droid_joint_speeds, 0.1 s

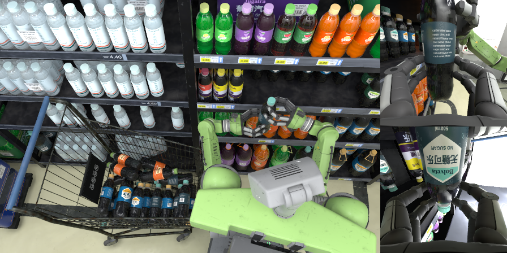R joints -4 -16 68 71 111 -85 -118, 523 75 1208, 23 97 11, -97 22 9, 60, tips 18 -38 146, 18 38 147, -18 23 147, -18 -23 147. L joints 21 -29 79 48 136 -115 49, 503 92 1094, 27 -95 13, -96 -26 5, 54, tips 19 26 146, 18 -44 146, -18 -44 146, -18 28 146. Torso joints 697. Base. Camera -257 151 2432, 44 17 -88, 27 -96 -5

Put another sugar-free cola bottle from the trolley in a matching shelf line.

[0.01, 0.02, 0.03, 0.00, -0.02, -0.05, 0.06, 0.57, 0.000, 0.033, 0.000, 0.000, -0.056, -0.003, 0.000, -0.015, -0.014, 0.000, 0.015, -0.011, 0.00, 0.00, 0.00, 0.00, 0.00, 0.00, 0.00, 0.69, 0.000, 0.000, 0.000, 0.000, 0.000, 0.000, 0.000, 0.000, 0.000, 0.000, 0.000, 0.000, 0.000, 0.000, 0.000, 0.00]
